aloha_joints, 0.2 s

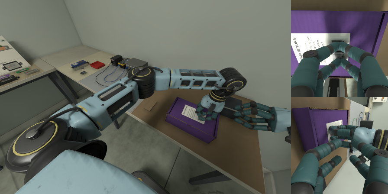R joints 78 58 -76 88 139 -68 -72, 514 -146 173, -1 87 -50, -1 50 87, 16, tips 19 -3 130, 19 29 131, -19 28 131, -19 -3 130. L joints 90 1 -87 63 -92 92 -27, 515 -41 89, 1 0 -100, 2 -100 0, 0, tips 18 5 131, 19 -5 131, -19 -3 130, -19 7 130. Torso joints 591. Base. Camera 119 44 511, 58 39 -71, 56 -83 0
[1.570, 0.022, -1.522, 1.107, -1.603, 1.613, -0.467, 0.00, 0.018, 0.005, 0.131, 0.019, -0.005, 0.131, -0.019, -0.003, 0.130, -0.019, 0.007, 0.130, 1.357, 1.019, -1.321, 1.531, 2.427, -1.194, -1.263, 0.14, 0.019, -0.003, 0.130, 0.019, 0.029, 0.131, -0.019, 0.028, 0.131, -0.019, -0.003, 0.130, 0.591, 0.000, 0.000, 0.000]

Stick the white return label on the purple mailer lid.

[1.569, 0.018, -1.520, 1.094, -1.597, 1.615, -0.478, 0.00, 0.018, -0.012, 0.123, 0.019, 0.019, 0.116, -0.019, 0.018, 0.116, -0.019, -0.015, 0.118, 1.358, 1.015, -1.320, 1.522, 2.428, -1.198, -1.264, 0.14, 0.019, -0.009, 0.131, 0.019, 0.024, 0.131, -0.019, 0.024, 0.131, -0.019, -0.010, 0.131, 0.590, 0.000, 0.000, 0.000]
